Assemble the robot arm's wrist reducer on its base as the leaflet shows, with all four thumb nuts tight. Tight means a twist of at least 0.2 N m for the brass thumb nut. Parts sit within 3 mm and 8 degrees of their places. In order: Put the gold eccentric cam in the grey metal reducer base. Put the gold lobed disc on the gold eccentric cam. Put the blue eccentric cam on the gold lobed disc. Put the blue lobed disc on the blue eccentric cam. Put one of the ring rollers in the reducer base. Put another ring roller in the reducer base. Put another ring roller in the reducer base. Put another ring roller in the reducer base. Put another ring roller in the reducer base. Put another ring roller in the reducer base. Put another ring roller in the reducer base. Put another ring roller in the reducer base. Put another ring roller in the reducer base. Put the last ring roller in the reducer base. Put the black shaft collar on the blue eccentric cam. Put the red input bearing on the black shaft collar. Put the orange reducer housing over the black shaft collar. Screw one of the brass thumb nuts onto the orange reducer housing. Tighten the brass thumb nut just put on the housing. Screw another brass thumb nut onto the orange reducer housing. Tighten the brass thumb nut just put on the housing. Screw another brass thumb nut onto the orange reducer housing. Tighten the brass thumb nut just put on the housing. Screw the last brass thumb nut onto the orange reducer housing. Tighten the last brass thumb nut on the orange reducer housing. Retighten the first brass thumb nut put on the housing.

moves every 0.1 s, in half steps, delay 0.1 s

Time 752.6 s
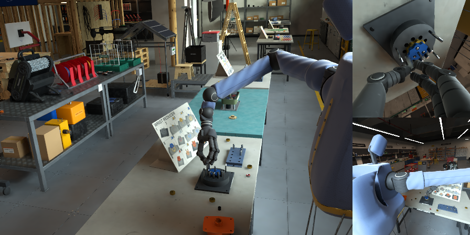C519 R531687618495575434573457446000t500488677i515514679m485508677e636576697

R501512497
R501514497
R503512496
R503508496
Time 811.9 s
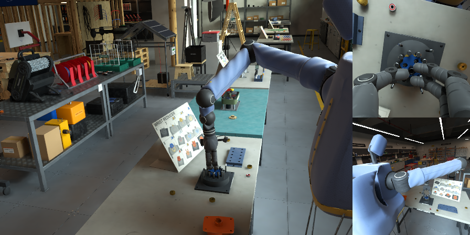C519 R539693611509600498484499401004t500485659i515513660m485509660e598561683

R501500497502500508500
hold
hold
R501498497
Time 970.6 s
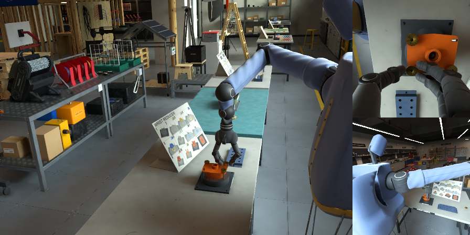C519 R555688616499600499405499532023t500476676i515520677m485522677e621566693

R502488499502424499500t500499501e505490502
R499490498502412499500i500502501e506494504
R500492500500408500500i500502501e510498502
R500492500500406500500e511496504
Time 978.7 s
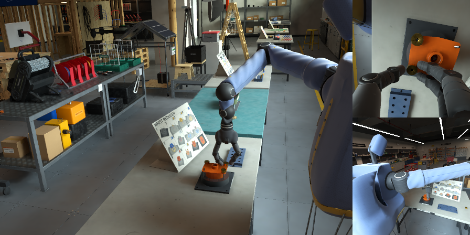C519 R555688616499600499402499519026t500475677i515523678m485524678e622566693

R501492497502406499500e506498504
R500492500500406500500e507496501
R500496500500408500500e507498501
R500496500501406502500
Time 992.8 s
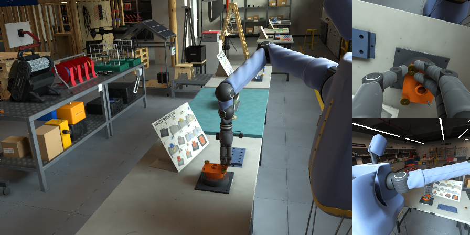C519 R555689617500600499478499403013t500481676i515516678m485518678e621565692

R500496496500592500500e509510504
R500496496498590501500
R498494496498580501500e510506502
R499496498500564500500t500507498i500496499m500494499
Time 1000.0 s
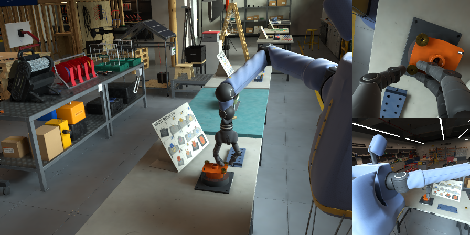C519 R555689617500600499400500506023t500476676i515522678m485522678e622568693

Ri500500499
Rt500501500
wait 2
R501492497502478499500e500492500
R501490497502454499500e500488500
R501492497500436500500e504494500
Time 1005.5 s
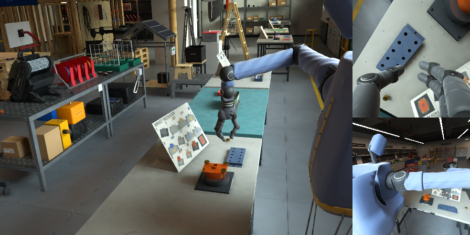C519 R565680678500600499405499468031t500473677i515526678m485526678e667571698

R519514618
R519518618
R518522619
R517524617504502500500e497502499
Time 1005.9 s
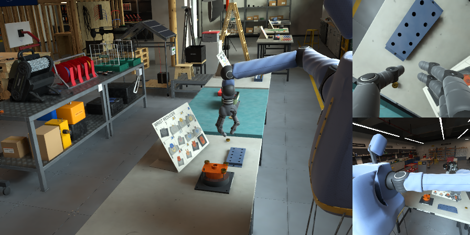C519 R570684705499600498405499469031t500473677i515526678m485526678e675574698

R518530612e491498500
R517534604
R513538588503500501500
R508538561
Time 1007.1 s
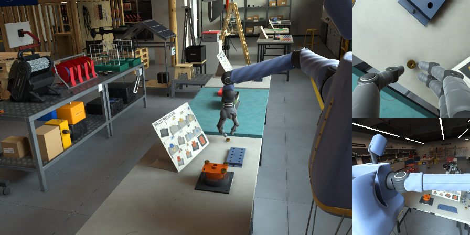C519 R575699735500600500405499470031t500473677i515526678m485526678e671576698

R503522496
R503518496
R503514496
R501512497
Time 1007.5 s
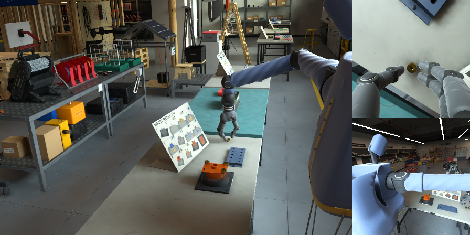C519 R575705735500600500404500471031t500473677i515526678m485526678e670577698

R501512497
R501512497
R501508497
R501502497
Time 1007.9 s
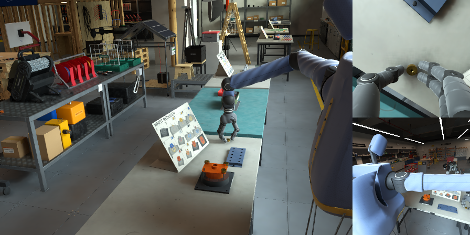C519 R575708735500600500404500471031t500473677i515526678m485526678e669578698

hold
R501500497t500508500i500492500m500492500
Rt500512500i500488500m500489500
Rt500512500i500488500m500489500
Rt500502499i500499499m500499499
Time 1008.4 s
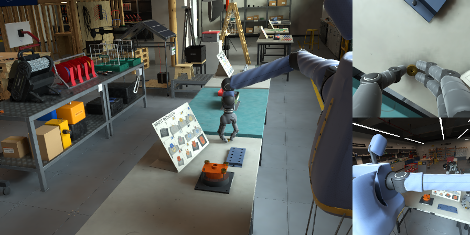C519 R575709735500600500404500471017t500480677i515519678m485519678e668578698

Rt500505497i500498498m500497498
Rt500508496i500495497m500495497
R501496497t500509497i500494498m500494498
R503490496
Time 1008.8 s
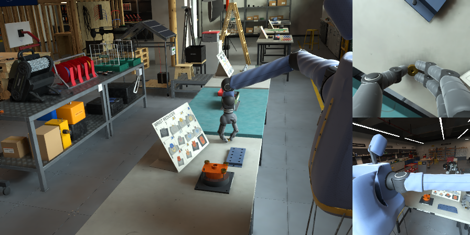C519 R575709735500600500404500471015t500481676i515518677m485518677e668578698

R503482496i500494498
R500474496i500493498m500493498
R500468496e497490499
R501466497
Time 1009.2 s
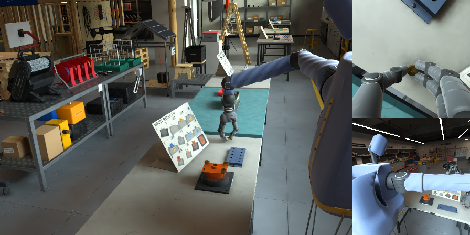C519 R575706735500600500404500471014t500482676i515518677m485518677e669578698

R502470499
hold
hold
hold
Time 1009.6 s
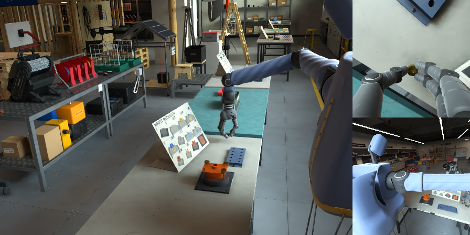C519 R575701735500600500404500471014t500481676i515518677m485518677e671576698

R498476487500490500500
R494454474500476500500
R485444454500454500500
R477446433500432500500
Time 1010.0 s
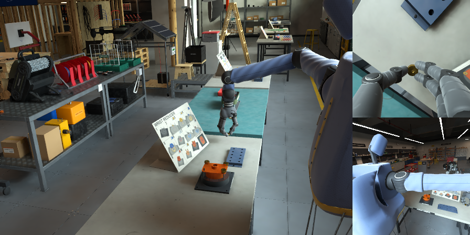C519 R574696731500600500409500459014t500481676i515518677m485518677e672576698

R472454422499418498500
R470460414499410498500e478484500
R470468414499410498500e476482501
R470470414500410500500e473484500
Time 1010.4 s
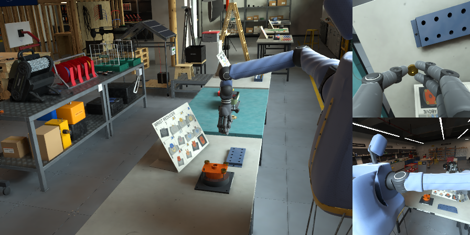C519 R568687715500600501449500414014t500481676i515518677m485518677e672574698

R472476413499410498500
R470478414499410498500
R470480414497410499500
R469480412497408499500e464482500
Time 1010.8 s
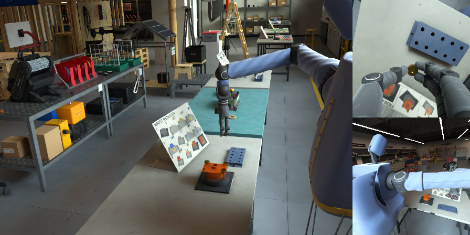C519 R561683697500600501514501401014t500481676i515518677m485518677e666570698

R472482413498410501500e456478498
R473484415500412500500
R470486414498410501500
R470488414497410499500
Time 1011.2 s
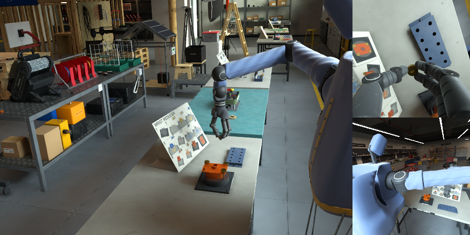C519 R554680679500600501573501432014t500481676i515518677m485518677e658566698

R471488416499410498500e445478494
R470488414500410500500e445476492
R472488413498410501500e446480491
R472490413497410499500e438480489
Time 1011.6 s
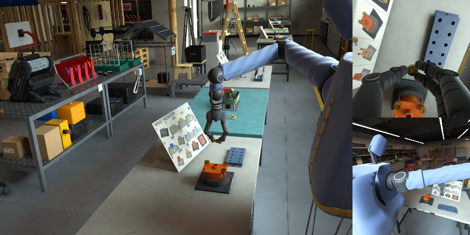C519 R547678661500600501600500493014t500481676i515518677m485518677e645561697

R471494416497410499500e435482486
R469494412498408501500e434482484
R470494414498410501500e436484483
R471494416498412501500e434484480
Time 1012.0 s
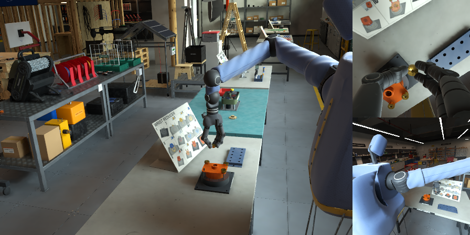C519 R541677643501600500582500557014t500481676i515518677m485518677e631556694

R472498413498410501500e429482475
R470500414498410501500
R471502416498410501500
R473504415498410501500
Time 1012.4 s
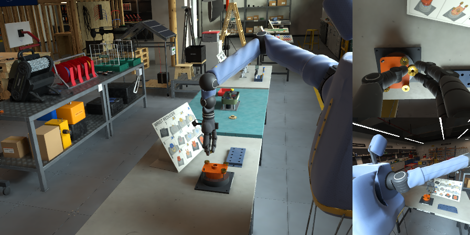C519 R534677625501600500529500596014t500481676i515518677m485518677e614551688

R471510416500412500500e425488466
R474514421500418500500e425490462
R480520438498436501500e445500472
R488524459498458501500e465512484
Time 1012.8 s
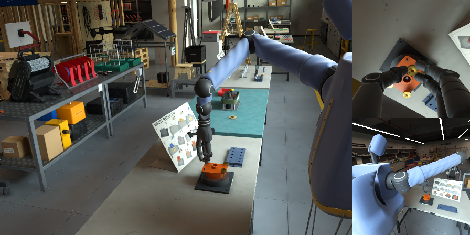C519 R528680610501600500473500596014t500481676i515518677m485518677e596549680

R495516482498480501500
hold
R501496497
hold
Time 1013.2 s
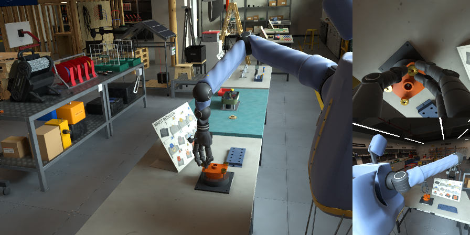C519 R526684605501600499454501589014t500481676i515518677m485518677e591550677

hold
hold
R502502499501500502500
R502506499499500503500
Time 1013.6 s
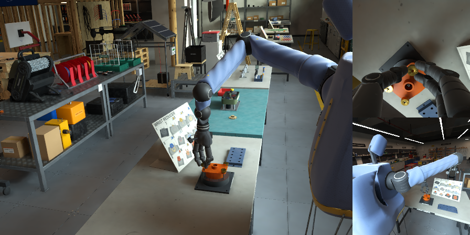C519 R526684605500600499454501589014t500481676i515518677m485518677e591550677

R504506498
R504502498
R503502496
R501502497
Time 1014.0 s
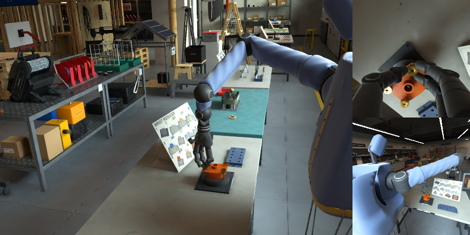C519 R526685605499600499454501589014t500481676i515518677m485518677e592551678

R502502499
R504502498
hold
R503500496
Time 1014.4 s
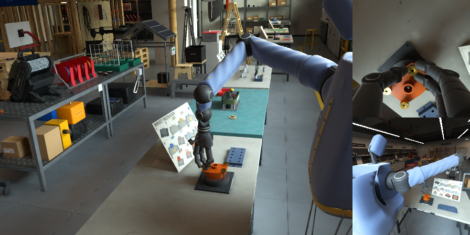C519 R527687605499600499454501589014t500481676i515518677m485518677e592552678

R501502497
R499504498
R501504497
R501502497
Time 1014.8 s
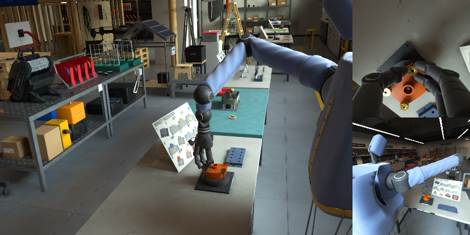C519 R527688606499600499454501589014t500481676i515518677m485518677e592553678

R501500497
hold
hold
R500498496502526499500
R497498495502556499500
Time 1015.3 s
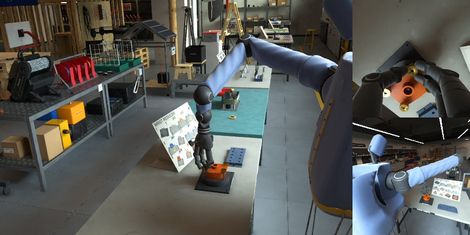C519 R527688606499600499454501589014t500481676i515517677m485518677e591553678

R497498495502578499500e496512500
R496498497500592500500
R496498497500596500500
R496498497500598500500e502518504
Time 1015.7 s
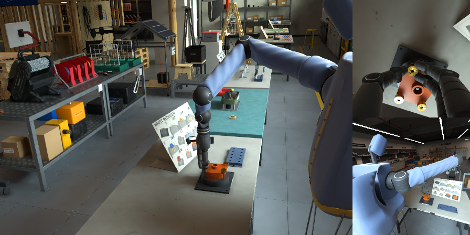C519 R526688605500600500496500600014t500481676i515517677m485518677e590555678

R495498498500598500500
R495498498501596502500
R496498500501596502500e504514504
R496498500500596500500
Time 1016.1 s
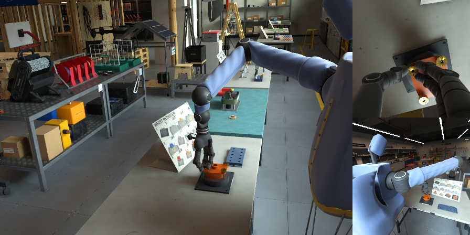C519 R526688606500600500569500572014t500482676i515518677m485519678e591559679

R496498500500598500500
R496498502501596502500e508518507
R498498501501596502500
R498498501499596503500
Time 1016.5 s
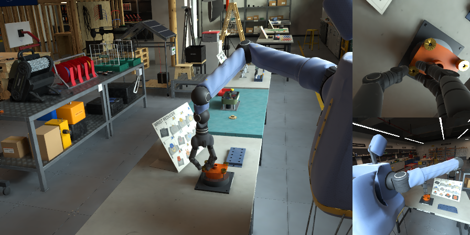C519 R525688606501600500598499518014t500483676i515519678m485519678e591561680

R499498503499598503500e513516509
R501498502500596500500t500505498m500491497
R500498500500596500500
R500498500500598500500e507516505
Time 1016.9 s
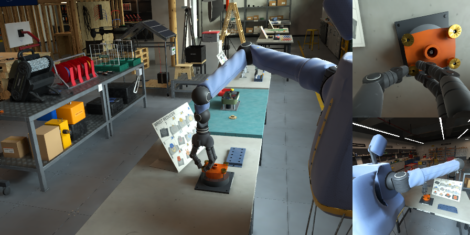C519 R525688607500600500582500442014t500483676i515519678m485519678e593564681

R500498500501598502500
R500498500501596502500e511512508
R502498499500598500500
R502498499500598500500
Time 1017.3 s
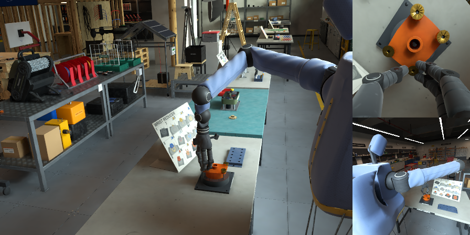C519 R526689607500600500524500403014t500482676i515519678m485518677e594567682

R502498499500598500500e506514504
R502498499501598502500
R502498499501596502500
R502498499500598500500m500494498e506512504
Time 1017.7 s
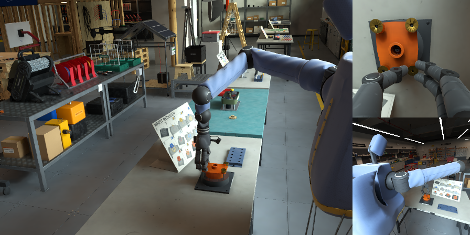C519 R527689607500600500455500411014t500481676i515518677m485517677e595569683

R501498497500598500500
R501498497500596500500
R501498497500596500500e507512505
R503498496500596500500e503504501
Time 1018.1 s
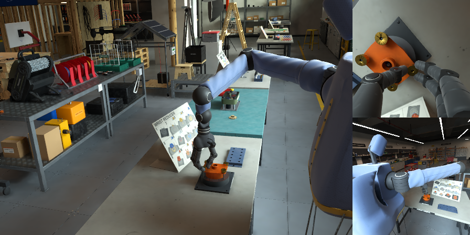C519 R527689607500600500411500454014t500481676i515517677m485517677e596572683

R502498495500586500500e496472496
R500498496500570500500t500506498i500496499m500496499e491448491
R501498497500544500500t500502500i500499500m500499500
R501498497500518500500t500499500i500501500m500501500e503490501
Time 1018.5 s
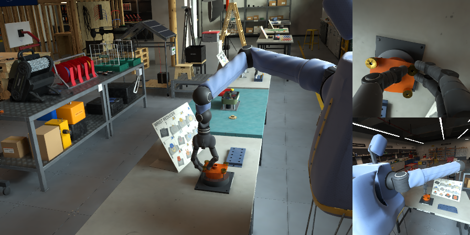C519 R527689606500600499403500523014t500481676i515517677m485517677e594566682

Rt500498500i500502500m500502500
Rt500497500i500504500m500503500
Rt500497500m500503500
Ri500503500
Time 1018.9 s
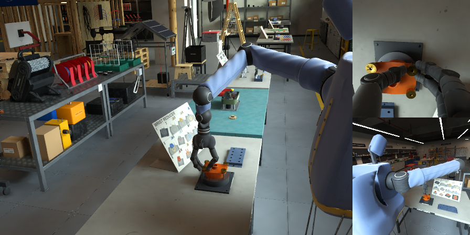C519 R527689606500600499405500531018t500478676i515518677m485519677e594564682

R503496496503496501500i500502500m500502500
R501494497503474501500t500499500i500502500m500502500
R499490498500448500500
R499488498500426500500t500499500e505488502
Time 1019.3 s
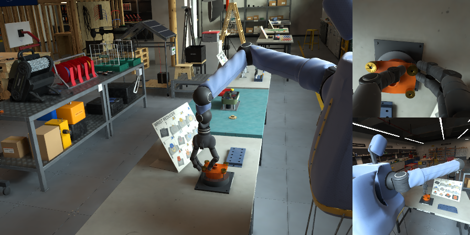C519 R527689606500600500404500528023t500476677i515522678m485522677e593564681

R500490500500412500500m500501501e501484497
R500492500502408499500e499486498
R500492500500406500500i500501500e501488497
R501494497500406500500e502490499
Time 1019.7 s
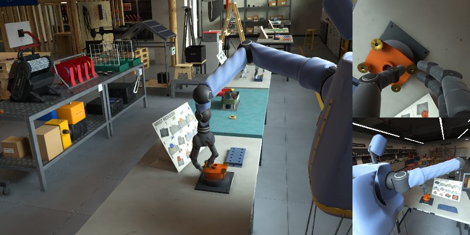C519 R526687607500600500407500463026t500475677i515523678m485523678e593561681

R501496497500408500500
R499496498500406500500e498492496
R499498498502406499500
R499498498502408499500e496490497
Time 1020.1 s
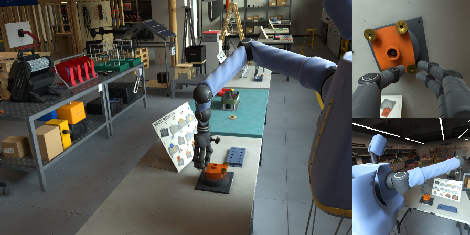C519 R526687607500600499453499412026t500475677i515524678m485524678e593558680

R499498498500406500500
R499496498500406500500e503490501
R501496497500406500500
R501496497500406500500e497486495
